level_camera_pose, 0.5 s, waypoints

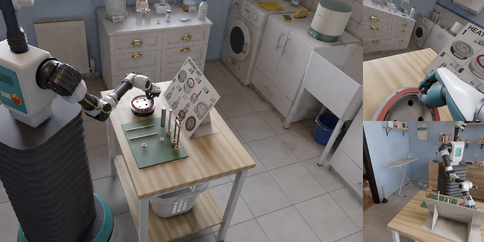R -81 1171 1554, -10 98 17, 67 -6 74, 4, tips 15 37 124, 24 56 126, 6 57 124, -10 43 56, -22 41 51. Base. Camera 1233, 6 65 76, 100 -9 0
R480793638490598517567494574004t500500500i500500500m500500500r500500500l500500500 B500500500

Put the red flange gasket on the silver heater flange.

R480793639490598516564494577000t503519493i497489496m499493497r500499500
